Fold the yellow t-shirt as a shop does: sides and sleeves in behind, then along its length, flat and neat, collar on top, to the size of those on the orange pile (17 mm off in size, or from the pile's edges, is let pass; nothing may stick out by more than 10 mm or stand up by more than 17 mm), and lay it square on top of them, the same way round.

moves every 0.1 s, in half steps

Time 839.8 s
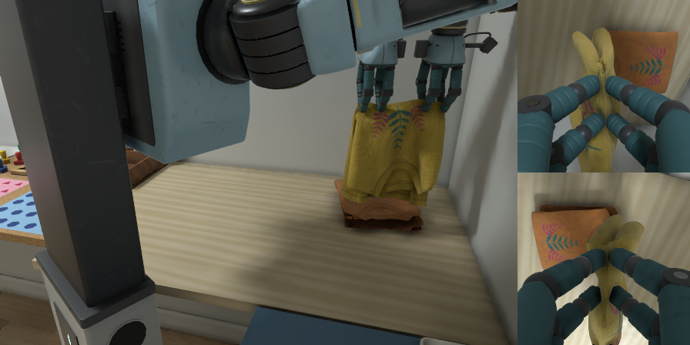C523 R589545440501599511497511401001t518495632i519512631m481511631r481492632e575491359 L559545442500599511504489599001t518508631i519491632m481494632r481509632e489497468

hold
hold
hold
hold
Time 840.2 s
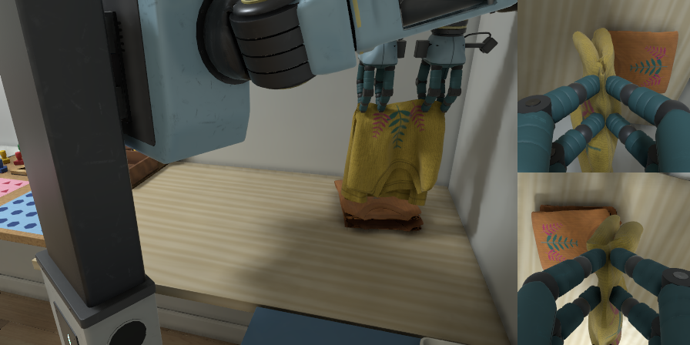C523 R589545440501599511497511401001t518495632i519512631m481511631r481492632e575491359 L559545442500599511504489599001t519508631i519491632m481494632r481509632e489497468

hold
hold
hold
hold
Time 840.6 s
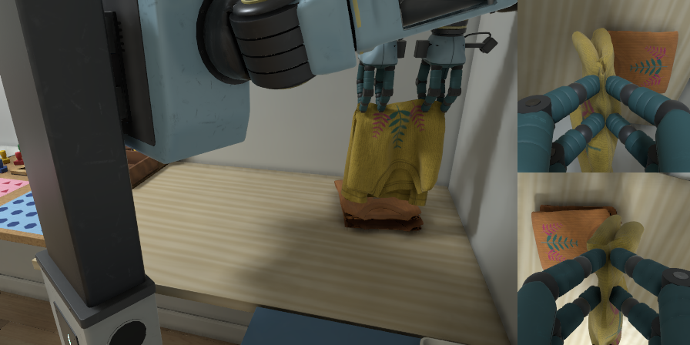C523 R589545440501599511497511401001t518495632i519512631m481511631r481492632e575491359 L559545442500599511504489599001t519508631i519491632m481494632r481509632e489497468

hold
hold
hold
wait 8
B499500502
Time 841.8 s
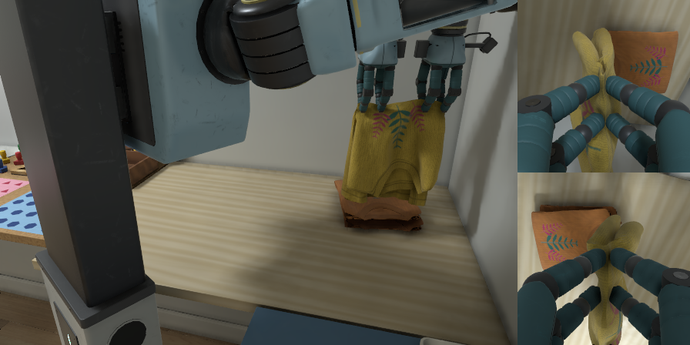C523 R589545440501599511497511401001t518495632i519512631m481511631r481492632e575491359 L559545442500599511504489599001t519508631i519491632m481494632r481509632e489497468

B496500511
B491499525
B486498540
R492496500 B481497553
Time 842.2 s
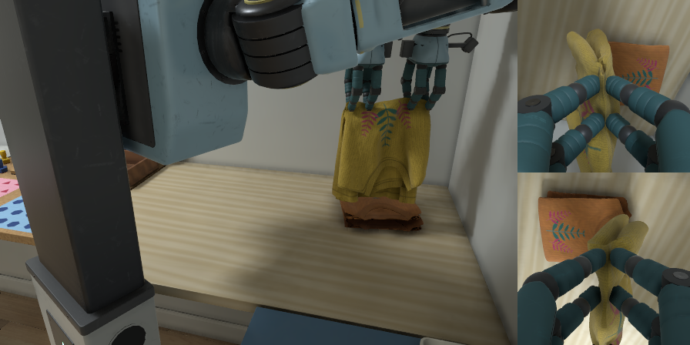C523 R584546447500599511503511401001t518495632i519512631m481511631r481492632e574491364 L553546446499599510497489599001t518508631i519491632m481494632r481509632e482497468

B477497564
B475497571
B474496575
B473496577
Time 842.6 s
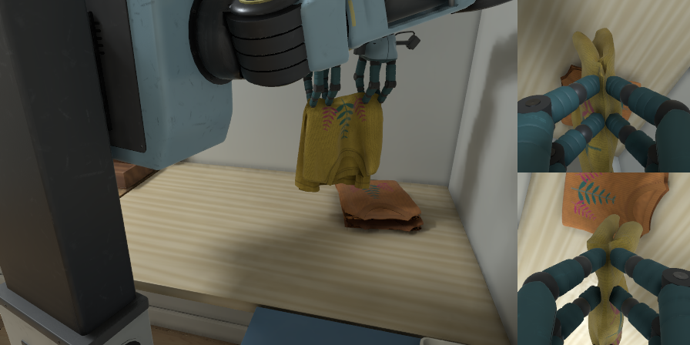C523 R561545465497599511525511404000t518495632i519512631m481511631r481492632e571491380 L531545457497599510475490596001t518508631i519491632m481494632r481509632e460497463

B473496575
B476497569
B479497561
B483498550
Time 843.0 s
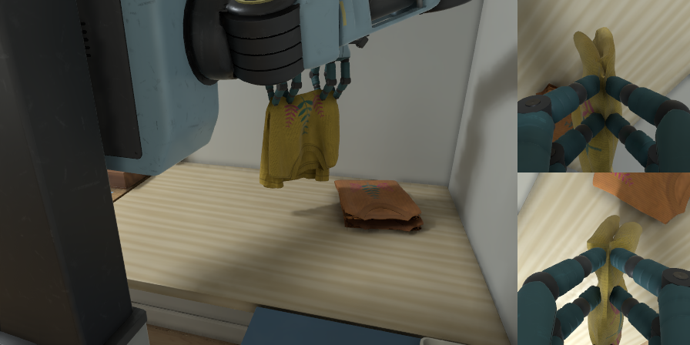C523 R539545476496599510543511410000t519495632i519512631m481511631r481492632e565491395 L511545462495599509457490590001t518508631i519491632m481494632r481509632e439497455

B487498537
B492499521
hold
hold
